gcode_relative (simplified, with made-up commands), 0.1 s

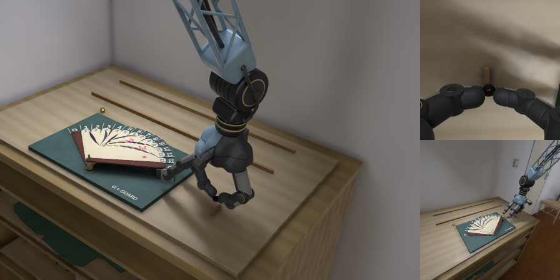R 617 -342 828, -1 7 -100, 2 100 7, 9, tips 0 -18 157, 30 116 164, 0 14 160, -30 117 163. Camera -65 -796 1472, 69 49 -52, 61 -79 7

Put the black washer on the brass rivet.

G91 G1 X-4.4 Y13.4 Z8.4 A0.0 B0.0 C0.0 S0.0
M100 (index) 0.0 -2.3 1.2
M100 (middle) 0.0 -1.0 -0.6
M100 (ring) 0.0 -1.9 1.1
